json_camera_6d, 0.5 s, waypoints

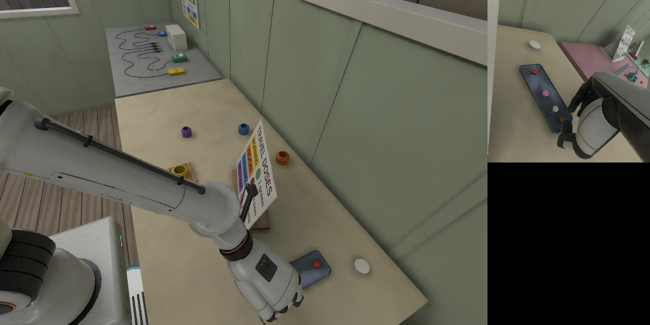R 59 304 535, -3 69 72, 83 42 -37, 7, tips 24 46 155, 25 88 157, 9 62 105, -14 57 94, -30 56 84. Base. Camera 625, 4 -69 -72
{"arm": {"position": [0.059, 0.304, 0.535], "rotation": [0.561, -0.586, 0.585, 0.827, 0.424, -0.369], "gripper": 0.007, "thumb": [0.024, 0.046, 0.155], "index": [0.025, 0.088, 0.157], "middle": [0.009, 0.062, 0.105], "ring": [-0.014, 0.057, 0.094], "little": [-0.030, 0.056, 0.084]}, "base": [0.000, 0.000, 0.000]}

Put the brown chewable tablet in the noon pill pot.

{"arm": {"position": [0.062, 0.322, 0.555], "rotation": [0.561, -0.587, 0.584, 0.827, 0.423, -0.370], "gripper": 0.000, "thumb": [0.024, 0.051, 0.155], "index": [0.026, 0.083, 0.157], "middle": [0.009, 0.062, 0.105], "ring": [-0.014, 0.057, 0.094], "little": [-0.030, 0.055, 0.084]}, "base": [0.000, 0.000, 0.000]}
